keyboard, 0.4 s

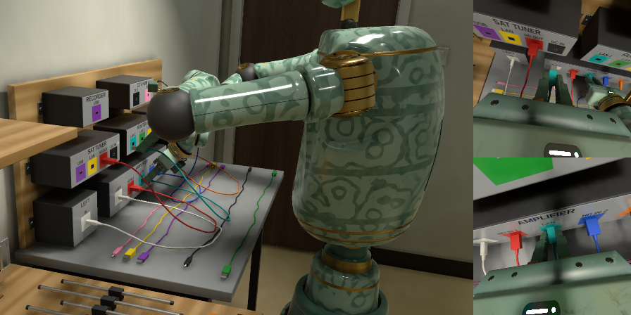R -229 473 1297, -66 74 15, 22 0 98, 16. L -207 321 1112, -64 75 15, 23 0 97, 14. Base. Camera 531, 2 29 96, 100 -7 0

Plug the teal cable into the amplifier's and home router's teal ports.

R> d2 r2 s1 z7 L> x13
